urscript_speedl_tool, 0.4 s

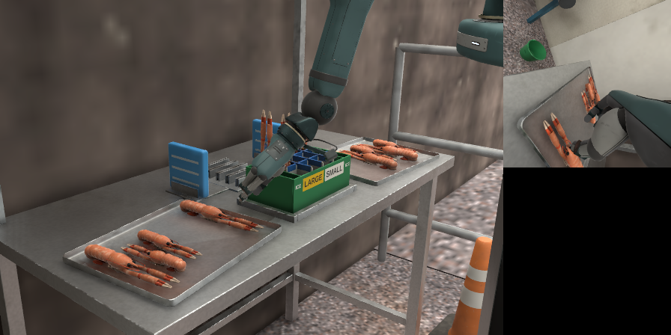R -1 430 1100, -45 84 30, -56 0 -83, 25, tips 15 19 124, 15 75 125, 6 43 74. Base. Camera 522, 0 32 95, 100 0 0

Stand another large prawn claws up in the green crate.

speedl(in_tool([0.011, 0.000, 0.015, 0.00, 0.00, 0.00]), a=5)
rq_move(190)
set_thumb([0.000, 0.000, 0.000])
set_index([0.000, 0.000, 0.000])
set_middle([0.000, 0.000, 0.000])
set_base([0.000, 0.000, 0.000])
